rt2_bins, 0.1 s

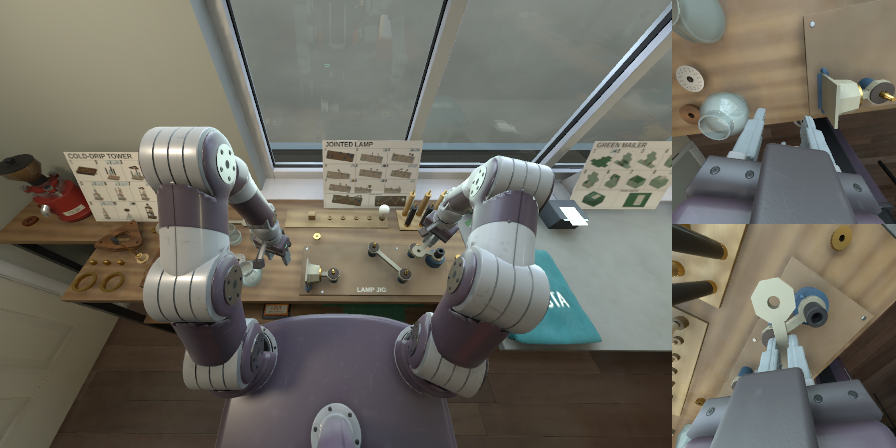R 434 -337 129, 3 1 -100, -75 -66 -3, 14. L 357 188 152, 0 0 -100, -35 -94 0, 50. Base. Head 0 54. Camera 15 -1 821, 58 0 -81, 0 -100 0

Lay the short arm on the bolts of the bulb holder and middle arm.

0 118 133 127 127 129 144 255 128 128 128 128 128 128 119 128 128 128 128 128
